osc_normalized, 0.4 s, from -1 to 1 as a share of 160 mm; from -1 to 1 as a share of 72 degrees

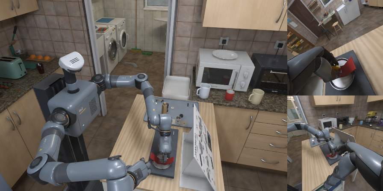R 545 -321 298, -49 43 -76, 66 75 0, 96, tips 17 -13 122, 29 106 123, 6 107 125, -18 107 121. L 615 -54 72, -2 -1 -100, -37 93 0, 17, tips 16 -28 123, 25 -62 125, 6 -62 125, -14 -43 57. Base. Camera 755 -775 1005, -27 78 -56, 95 33 0

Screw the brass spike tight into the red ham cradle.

[0.000, 0.000, 0.000, 0.000, 0.000, 0.000, -1.00, 0.000, 0.000, 0.000, 0.000, 0.000, 0.000, 0.000, 0.000, 0.000, 0.000, 0.000, 0.000, 0.003, 0.001, -0.059, 0.000, 0.000, 0.000, 0.95, 0.000, 0.000, 0.000, 0.000, 0.000, 0.000, 0.000, 0.000, 0.000, 0.000, 0.000, 0.000, 0.000, 0.000, 0.000]
